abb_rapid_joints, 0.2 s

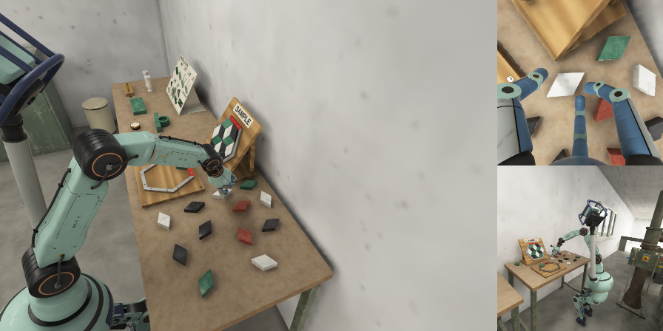R joints -16 19 94 11 33 69, 558 199 65, 35 25 -90, 48 -87 -6, 46, tips 0 -62 147, 13 8 146, -14 8 147. Torso joints 151. Base. Camera 278 -595 871, 33 70 -63, 91 -41 3
MoveAbsJ [-16.1,18.7,94.1,10.7,32.9,69.3], vmax, fine, tool0;
g_MoveTo 45.8;
Set_thumb [0.0,-61.6,146.6];
Set_index [13.3,7.9,146.5];
Set_middle [-13.5,7.9,147.0];
Set_torso [150.6];
Set_base [0.0,0.0,0.0];

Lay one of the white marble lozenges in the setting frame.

MoveAbsJ [-16.0,19.5,95.1,10.9,31.1,69.4], vmax, fine, tool0;
Set_thumb [0.0,-61.5,146.7];
Set_index [13.0,7.7,146.3];
Set_middle [-13.0,7.6,147.0];
Set_base [0.0,0.1,0.0];
